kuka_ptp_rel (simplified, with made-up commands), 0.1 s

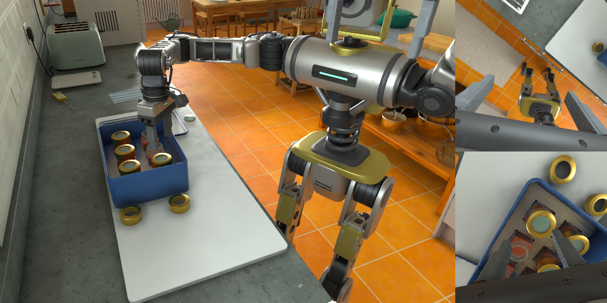R joints 85 66 -75 107 -90 100 110, 418 -313 149, 1 -1 -100, 93 36 1, 63. L joints 163 21 -132 73 -28 108 -144, 370 163 480, 0 0 -100, 0 -100 0, 110. Torso joints 472. Base. Camera 878 343 615, -62 -56 -54, -67 74 -1

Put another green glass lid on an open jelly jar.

R: PTP_REL {A1 -0.43, A2 4.62, A3 0.73, A4 3.21, A5 0.90, A6 -0.25, A7 -5.36}
L: PTP_REL {A1 0.01, A2 0.05, A3 -0.02, A4 0.03, A5 -0.02, A6 -0.01, A7 -0.02}
